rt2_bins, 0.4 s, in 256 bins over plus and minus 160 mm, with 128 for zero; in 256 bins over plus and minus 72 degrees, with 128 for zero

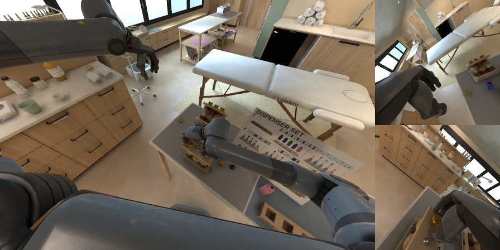R 426 46 1024, 1 -1 -100, 48 88 -1, 40, tips 17 18 124, 26 75 124, 6 75 125, -13 40 66. L 580 252 1293, 0 0 -100, -97 24 0, 41, tips 17 -18 123, 26 -75 124, 6 -75 124, -13 -40 67. Base. Camera 123 13 1575, 60 10 -79, 17 -99 0

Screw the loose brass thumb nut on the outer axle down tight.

0 128 127 128 128 128 208 148 128 128 128 128 128 128 128 128 128 128 128 128 128 128 128 128 128 128 147 128 128 128 128 128 128 128 128 128 128 128 128 128 128 128
